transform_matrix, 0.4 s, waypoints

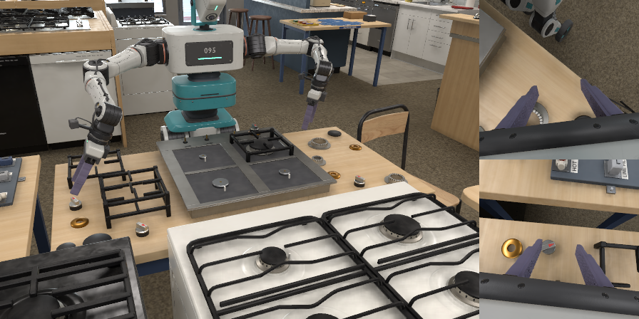R 566 -563 870, -2 -50 -86, -100 4 0, 71. L 278 414 857, -12 -13 -98, -74 67 0, 90. Base. Camera 1798 -459 1529, -84 30 -45, 33 94 2
right matrix: -0.034 -0.999 -0.016 0.566 -0.864 0.037 -0.502 -0.563 0.502 -0.003 -0.865 0.870; gripper: 0.071
left matrix: -0.659 -0.743 -0.118 0.278 -0.731 0.670 -0.129 0.414 0.175 0.002 -0.985 0.857; gripper: 0.090
base: 0.000 0.000 0.000

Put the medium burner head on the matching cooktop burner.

right matrix: -0.034 -0.999 -0.016 0.566 -0.864 0.037 -0.501 -0.564 0.502 -0.003 -0.865 0.870
left matrix: -0.655 -0.747 -0.113 0.279 -0.737 0.665 -0.121 0.414 0.166 0.004 -0.986 0.857
base: 0.023 0.000 0.000
